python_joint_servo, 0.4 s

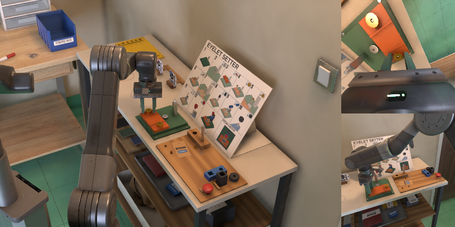R joints -32 54 57 0 69 -8, 634 288 48, 0 0 -100, -64 77 0, 33. Torso joints 425. Base. Camera -492 -709 1136, 63 50 -59, 62 -79 0
arm.servo_j([-0.565, 0.942, 0.995, 0.001, 1.201, -0.132])
arm.gripper.move(0.033)
torso.move(0.425)
base.move(0.000, 0.000, 0.000)

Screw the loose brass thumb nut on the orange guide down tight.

arm.servo_j([-0.564, 0.944, 0.991, 0.006, 1.203, -1.026])
